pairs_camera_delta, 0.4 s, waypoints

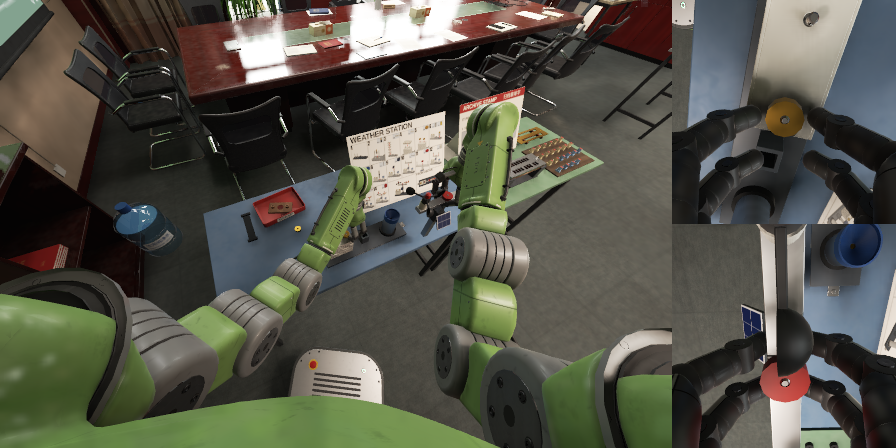R 342 -78 698, 0 57 82, -42 -75 52, 16, tips 18 -15 145, 18 17 145, -18 17 145, -18 -16 145. L 51 26 819, 0 57 82, -61 -65 45, 32, tips 18 24 147, 18 -24 147, -18 -23 146, -18 23 147. Base. Camera 807, 0 -56 -83

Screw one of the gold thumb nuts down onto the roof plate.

R: position x=+0 y=-1 z=-1 grip=-15 thumb thumb_x=+0 thumb_y=+38 thumb_z=-25 index index_x=-1 index_y=-53 index_z=-46 middle middle_x=-1 middle_y=-52 middle_z=-42 ring ring_x=-1 ring_y=+51 ring_z=-44 | L: position x=-16 y=-6 z=+4 rotation rx=+0.3 ry=-31.8 rz=-46.4 grip=-1 thumb thumb_x=+0 thumb_y=+0 thumb_z=+0 index index_x=+0 index_y=+0 index_z=+0 middle middle_x=+0 middle_y=+0 middle_z=+0 ring ring_x=+0 ring_y=+0 ring_z=+0 | base forward=+0 left=+0 turn_left=+0.0
